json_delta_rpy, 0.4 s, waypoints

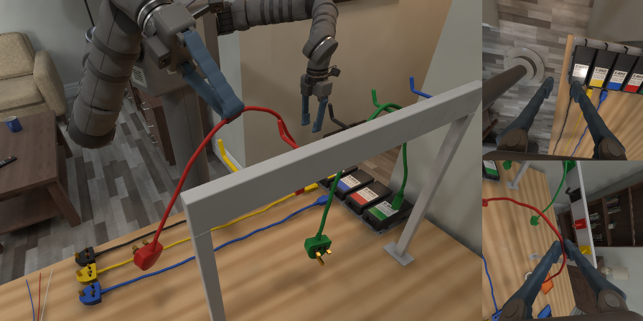R 701 -333 460, 80 3 -60, 59 -24 77, 5. L 541 160 156, 0 0 -100, 96 -28 0, 40. Camera 995 -589 659, -59 54 -60, 70 71 -5

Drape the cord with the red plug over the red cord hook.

{"right": {"position": {"x": 37.9, "y": 2.6, "z": 21.2}, "rotation": {"roll": -0.3, "pitch": -3.0, "yaw": -0.1}, "grip": 0.00}, "left": {"position": {"x": -0.2, "y": -0.3, "z": 0.0}, "rotation": {"roll": -0.1, "pitch": 0.0, "yaw": 0.0}}}
